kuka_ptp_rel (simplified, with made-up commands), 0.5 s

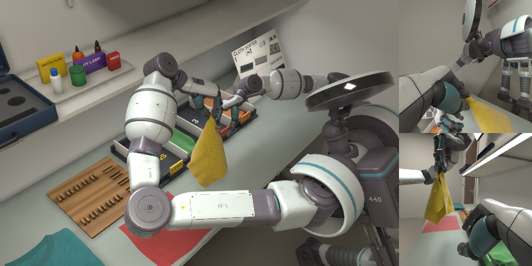R joints 106 52 -71 116 123 -42 -11, 597 18 170, -35 54 -77, 45 81 38, 35, tips 22 30 153, 30 85 154, 6 85 154. L joints 134 59 -70 108 150 -91 -58, 526 185 376, -12 -19 -97, 52 83 -22, 0, tips 18 -53 153, 32 -63 154, 5 -65 156. Torso joints 310. Base. Camera -143 965 1131, 53 -57 -63, -72 -69 2

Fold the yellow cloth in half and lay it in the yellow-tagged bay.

R: PTP_REL {A1 2.61, A2 1.72, A3 -5.05, A4 3.03, A5 -5.89, A6 8.92, A7 18.73}
R: GRIP(35.5)
L: PTP_REL {A1 0.87, A2 1.58, A3 -1.25, A4 0.35, A5 -1.21, A6 3.38, A7 2.31}
